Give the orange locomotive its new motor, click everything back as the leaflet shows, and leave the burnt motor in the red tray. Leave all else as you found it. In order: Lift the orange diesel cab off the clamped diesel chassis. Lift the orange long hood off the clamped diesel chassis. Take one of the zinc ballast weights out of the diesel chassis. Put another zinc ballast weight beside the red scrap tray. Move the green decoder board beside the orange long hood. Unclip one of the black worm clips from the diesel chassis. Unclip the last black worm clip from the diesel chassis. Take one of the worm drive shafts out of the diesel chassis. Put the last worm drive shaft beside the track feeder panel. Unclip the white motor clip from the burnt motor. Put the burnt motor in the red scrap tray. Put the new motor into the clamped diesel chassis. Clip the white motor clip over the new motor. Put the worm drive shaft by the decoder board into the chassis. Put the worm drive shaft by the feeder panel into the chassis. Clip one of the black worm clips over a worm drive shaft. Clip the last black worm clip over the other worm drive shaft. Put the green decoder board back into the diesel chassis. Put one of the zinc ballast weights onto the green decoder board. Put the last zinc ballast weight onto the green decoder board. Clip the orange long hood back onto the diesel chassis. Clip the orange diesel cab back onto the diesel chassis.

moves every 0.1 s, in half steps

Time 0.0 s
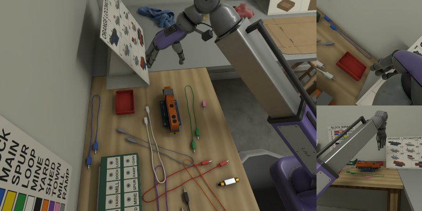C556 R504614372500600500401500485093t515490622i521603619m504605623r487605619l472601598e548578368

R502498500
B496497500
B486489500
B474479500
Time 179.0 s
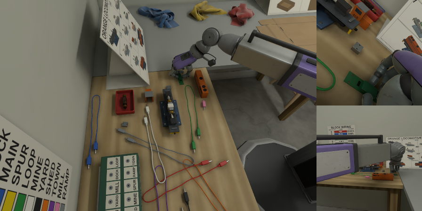C556 R523661398500600500401500487002t517532605i519561605m506536587r492531578l482532570e571611391

Rt500501498i500498499m500499499r500500499l501500499
Rt501504497i501496498m500498496r500499496l501500497
Rt501506496i501495497l502499496
R500488500m500498496r500499496l502499496
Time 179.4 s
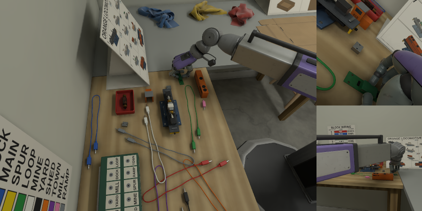C556 R523661398500600500401500487000t518533604i519561604m506535583r492530575l483531567e571611391

R500470498t500507497i501493497m500498496r500499496l502500496
R499448492m500498496r500499496l501500496
R496432480m501499496r500499496l501499496
R491436459m501499496r500499496l501499496
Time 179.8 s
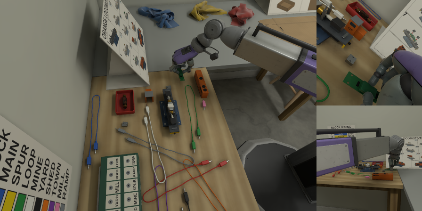C556 R522650395500600500401500487000t518534604i519561604m507533579r492529571l484530562e570603389

R482452429500502500500m500499496r500499496l501500496
R477464412i501493496m500499496r500499496
R476468406500502500500m500499496r500499496
R476466404500502500500m500500497r500500496l500501499
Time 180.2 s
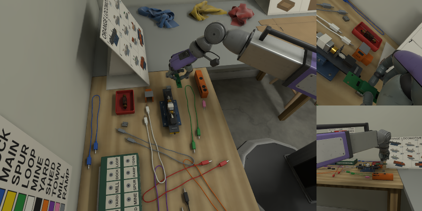C556 R517642377500600501401500489000t518534604i519561605m507531574r492528567l484531558e567596374

R476468406500502500500
R476468406498502500500m500501498r500500497l500500499
R476468408498502500500
R479484417500502500500m500501498r500500497
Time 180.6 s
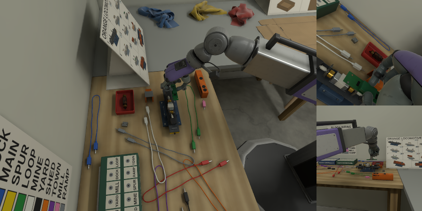C556 R513637360500600500400500490000t518534604i519561605m507532571r492528565l483531556e563590357

R483512435500502500500
R491532461
R497538484
R500528496
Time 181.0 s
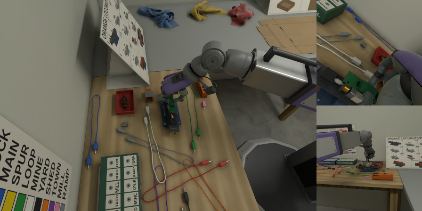C556 R510643350500600500400500491000t518534604i519561605m507533570r492528564l483531556e561595349

R502512500
hold
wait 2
R500498502
R498498502
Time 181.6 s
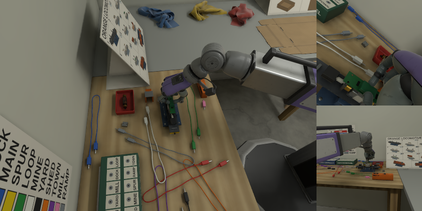C556 R510643350500600500400500491000t518534604i519561605m507533570r492528564l483531556e561596349

hold
R500500502
R502506502
R502510500
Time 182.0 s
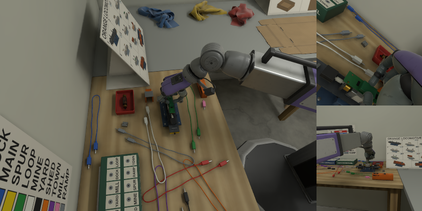C556 R510644350500600500400500491000t518534604i519561604m507533570r492528564l483531556e561597349

R502512500
R502512500
hold
hold
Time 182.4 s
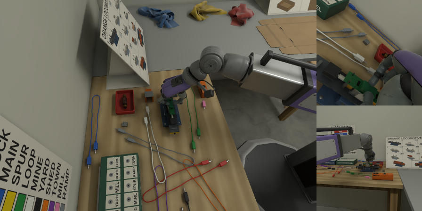C556 R510646350500600500400500491000t518534604i519561604m507533570r492528564l483531556e561599349

hold
R500500500500498500500t500503499i500496498r500500499
Rt500500499i500501500r500499500
R500500500500498500500t500499500r499500500
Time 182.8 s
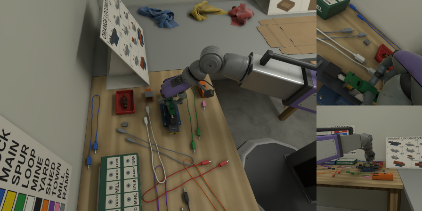C556 R510646350500600500400500490000t518534604i518562605m507533570r493528564l483531556e561599349

Rr500501500
Rt500498500i500501500r500501500
Rt500498500r500500499
Rt500494501i499505501m500500501r500499500l500500501
R502494502t500492502i499508501m500501508r499501505l499500505
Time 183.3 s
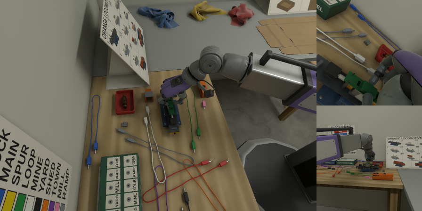C556 R510647350500600500401500490002t518531604i518564605m507533570r492528565l483531556e561599349

R502478504i499506500m500502509r499501506l500499507
R503464510t499497500m499502509l499501507
R505470538m499502508r500501503l500501505
R508486570t500500499m500501503r500501503l500501503
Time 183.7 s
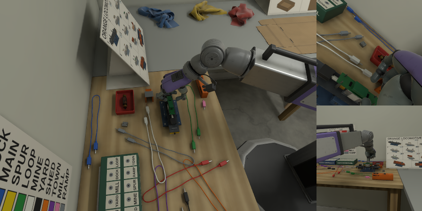C556 R510642352500600500401500490013t517525605i517570605m506534580r492529571l482531563e561594352

R510498592t500500499m500501503r500501503l500501502
R510504597m500501503r500501503l500501502
R510508597m500501504r500501503l500501502
R510514594r500501503l500501505
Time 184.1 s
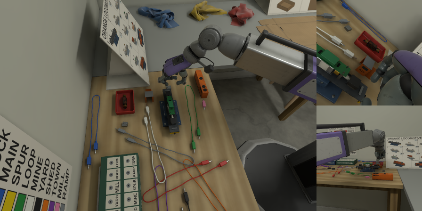C556 R512642373500600500401500490013t517525604i517570605m506536585r492531575l482532566e562595369

R507534566
R505554536
R503552512
R502538504
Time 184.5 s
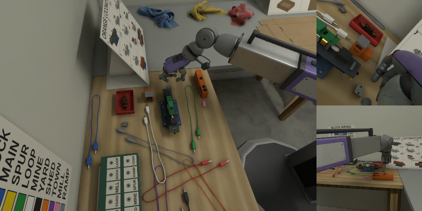C556 R513650383500600500401500490013t517525604i517570605m507536586r492531578l482532570e562603377

R502518500
R500506498
hold
hold
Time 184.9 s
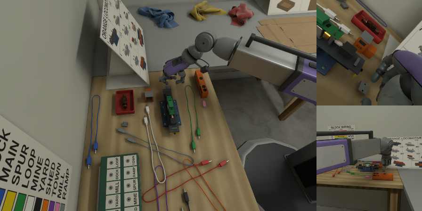C556 R513654383500600500401500490013t517525604i517570605m507536586r492532578l482532570e562605377

R490514499
R480530498
R484534497
R494530499
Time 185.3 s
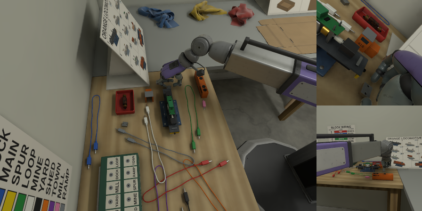C556 R510659383501600500401501490013t517525604i517570605m507536586r492532578l482532570e559609377

R498516498
R500506500
hold
hold
Rt500503500i500498501
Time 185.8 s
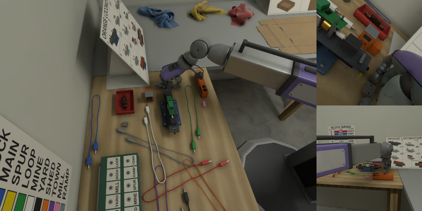C556 R509661383500600500401500490013t517525604i517569604m507536586r492532578l482532570e559611377

Rt500505500i500497501
hold
Rt500503500i500496500
Rt500502500i500496500
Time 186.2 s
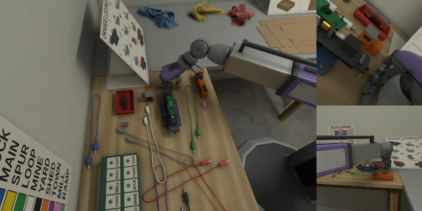C556 R509661383500600500401500490007t517529604i518567604m507536586r492532578l482532570e559611377

Rt500502500
Rt500502500i500496500
Rt500502500i500496500
Rt501498500i500501501
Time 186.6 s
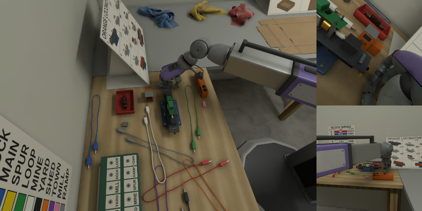C556 R509661383500600500401500490004t517531604i518564604m507536586r492532578l482532570e559611377

Rt501501499i500499500m500500499r500499499
Rt501504498i501497499m500498496r500499496l501499497
Rt501506497i501495498l502499496
R502492498t500504498m500498496r500499496
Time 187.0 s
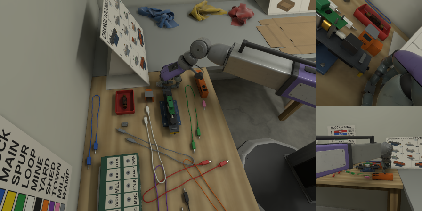C556 R509661383500600500401500490002t518532603i519563603m507535583r492531575l482532567e559611377

R502474498t500506498i501494498m500498496r500499496l502500496
R502450500m500498496r500499496l501499496
R502430500m500499496r500499496l501499496
R501426490i501494498m500499496r500499496l501499496
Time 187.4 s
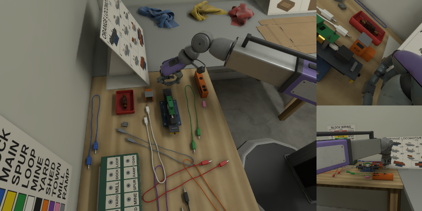C556 R510652382500600500401500490000t518532604i519563604m507533579r492529571l483531562e559603377

R500430474m500499496r500499496l501500497
R500446450m500499496r500499496l500500497
R500464424m500499496r500499496
R499480412500502500500
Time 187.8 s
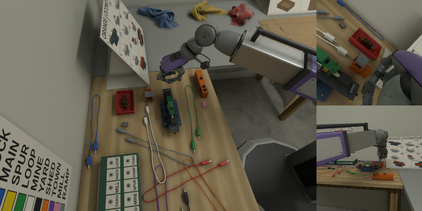C556 R509641372500600501401500490000t517532604i519563604m507531574r492528567l483530558e559594368

R499492416t501506497m500500497r500500497l500501499
R499504438498502500500
R501518466
R501520488m500501498r499501498
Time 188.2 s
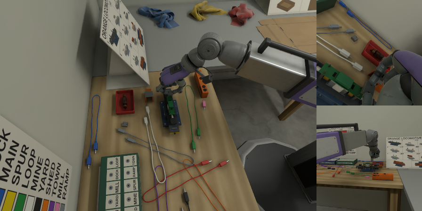C556 R509642359500600500400500491000t518532604i519563604m507531571r492528565l483531557e560595357

hold
hold
hold
R502500500
R500502500
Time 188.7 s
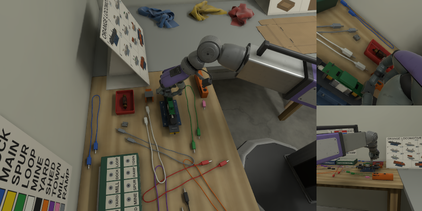C556 R509644359500600500400500491000t518532604i519563604m507532569r492529565l483531557e560596356

R500506500
R502510500
R502510500
R500510502
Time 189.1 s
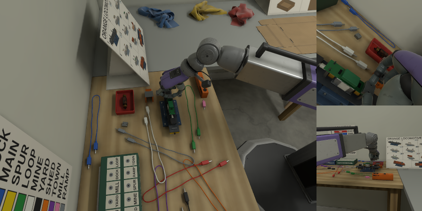C556 R509646359500600500400500491000t518532604i519563604m507532569r492529565l483531557e560598356

hold
R502502500
hold
R502500500
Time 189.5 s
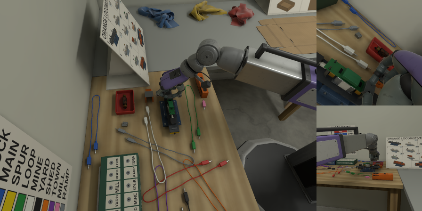C556 R509646359500600500400500491000t518532604i519563604m507532569r492529565l483531557e560599357

Rt501504498i500495498
Rt500501499i500498499
R502500500500498500500t500499500i500501500r500499500
Rr500499500
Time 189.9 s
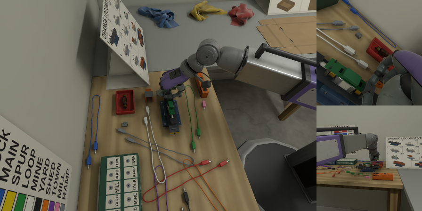C556 R509646359500600500400500491001t518532604i519564605m507532569r492528565l483531557e560599357

Rt500498500i500501500r500500499
Rr500501500
R500498500t500496500i500503500
Rt499494500i499506500m500501505r500500503l500500503
R500494500m500501511r500501505l500500505
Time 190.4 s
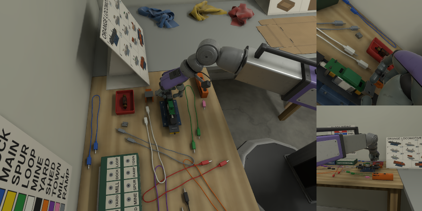C556 R509646359500600500400500490009t518526604i518569605m507533572r492529567l483531558e560599357

R498476498m500502512r500501506l500500509
R489460493500502502500m500502511l500500505
R460472475500508502500m499503507r499501503l500500506
R428498458500514500500i500499500r499501503l500500505
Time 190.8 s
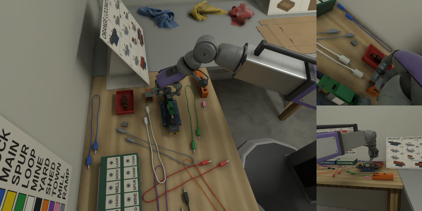C556 R505641357500600500400500493013t517525604i518571605m507535584r492530573l482531565e556594354

R409514447500516500500m500501502
R407520447500518500500r500501503l500501502
R407522446500518502500m500500501l500501502
R407522446500518502500r500500502
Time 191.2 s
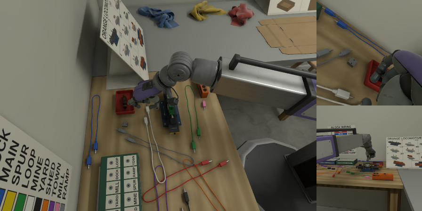C556 R486645346501600500400501505013t517525604i518570605m506536586r491531577l482531568e538597343

R411524449502516502500l500501502
R422526454502514502500
R451530470500510502500
R481532488
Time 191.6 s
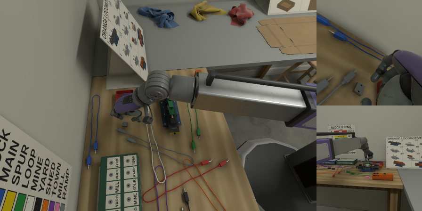C556 R469652336501600500401501516013t517525604i518570605m506536586r491531578l482532570e523602333

R496522498
R500506500
hold
hold
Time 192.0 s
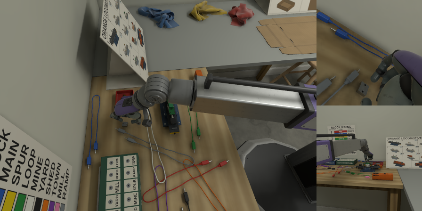C556 R469654336500600500401500516013t517525604i518570605m506536586r491531578l482532570e522605332

R492514503
R484530503
R486536503
R494528502
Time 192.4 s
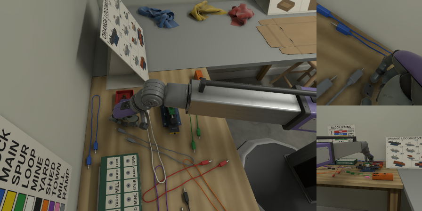C556 R467660336500600500401500516013t517525604i518570605m506536586r491531578l482532570e520609332

R500514500
R502504500
Ri499501501
hold
Rt500502500i499500501
R502504502t500505500i500497501
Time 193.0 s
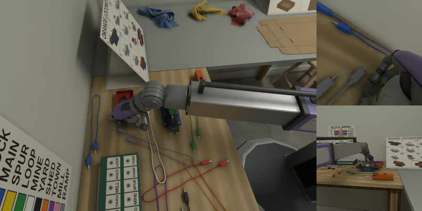C556 R466661336499600500401499516013t517525604i517570604m506536586r491531578l482532570e520611332

hold
Ri500496501
Rt500502500
Rt500502500i500496500
Ri500496500
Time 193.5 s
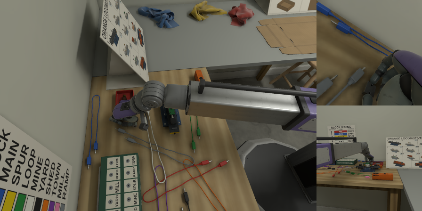C556 R466661337499600500401499516005t517531604i518566604m506536586r491531578l482532570e519611333

Rt500502500
Rt500502500i500496500
Rt501501500i500501501
Rt501500499i500498500r500500499l501500500
Rt501503498i501496499m500499496r500499496l501500497
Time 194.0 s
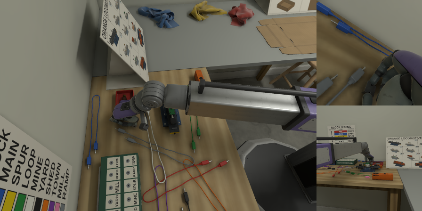C556 R466661337499600500401499516004t518531604i518564604m506536586r491531578l482532570e519611333

R504500500t500505497i501494498m500498496l502499496
R506480500m500498496r500499496
R516458501500498500500t500506498i501494498m500498496r500499496l502500496
R547448506500492500500m500499496r500499496l501499496
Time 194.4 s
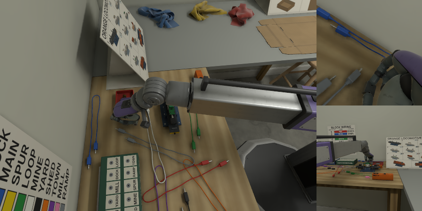C556 R468656337500600500401500515001t517532604i519563604m506533581r492530574l483531565e521608333

R579450511500486500500m501499496r500499496l501499496
R599454512500484500500t501506497m501499496r500499496l501499496
R605458511500484498500m500499496r500499496l501500497
R607460513500484498500m500499496r500499496l500500497
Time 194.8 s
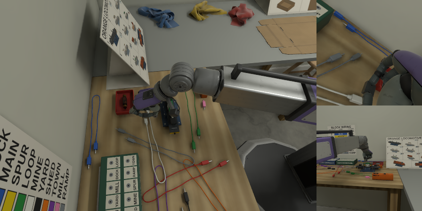C556 R489647339500600501400500503000t518532604i519563604m507532576r492529569l484530560e539600337

R605460513500484498500m500499496r500499496
R603462513500484498500
R593470512498486498500m500500497r500500496l500501499
R565496507498490498500
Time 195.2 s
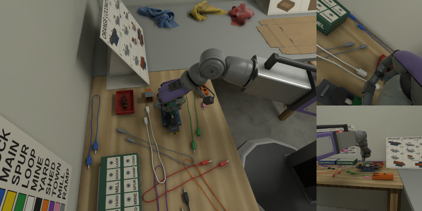C556 R509641342499600500400499493000t518532604i519563604m507532572r492528566l483531557e559594341

R534518503
R512518501500498498500m500501498r500501498l501500500
hold
hold
